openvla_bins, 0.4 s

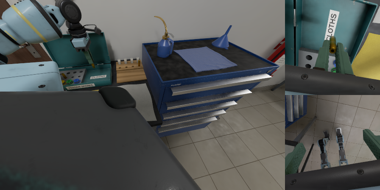R 368 3 64, 1 65 76, 58 61 -53, 110. L -288 -193 530, 1 65 76, 19 74 -64, 13. Base. Head 54 49. Camera 395, 0 -66 -75

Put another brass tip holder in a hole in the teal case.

128 128 128 128 128 128 255 72 136 123 128 128 128 22 128 128 128 128 128
